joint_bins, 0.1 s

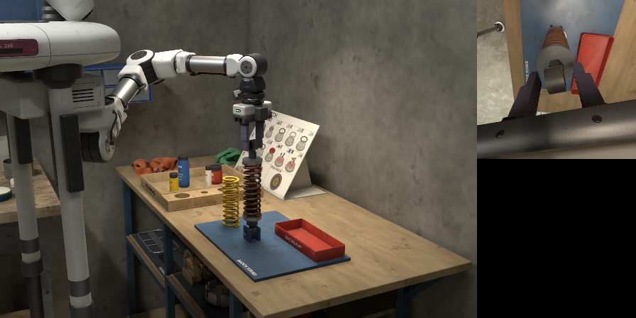R joints -40 114 80 108 64 91 -165, 663 -145 299, 1 0 -100, 100 8 1, 43. Torso joints 687. Camera -361 -1325 675, 61 75 -26, 77 -64 0

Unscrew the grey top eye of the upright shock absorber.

128 128 128 128 129 128 131 106 128
